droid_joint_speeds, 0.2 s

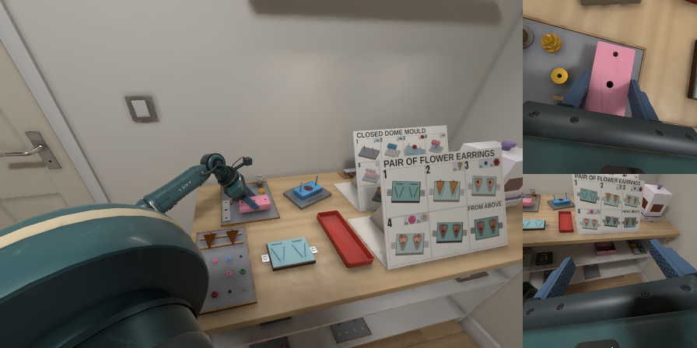R joints -18 50 76 138 -67 82 -32, 299 -342 1128, 77 54 -34, 63 -67 38, 110. L joints -2 59 15 96 -99 74 -36, 460 456 849, 49 -34 -80, -56 -83 0, 54. Torso joints 333. Base. Head 44 31. Camera 94 63 1285, 62 60 -51, 70 -72 0

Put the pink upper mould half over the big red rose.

[0.00, 0.00, -0.01, 0.01, -0.01, -0.01, 0.00, 0.00, 0.88, 0.12, -0.66, -0.03, -0.20, 0.08, 0.64, 0.59, 0.002, 0.000, 0.000, 0.00, 0.00, 0.00]
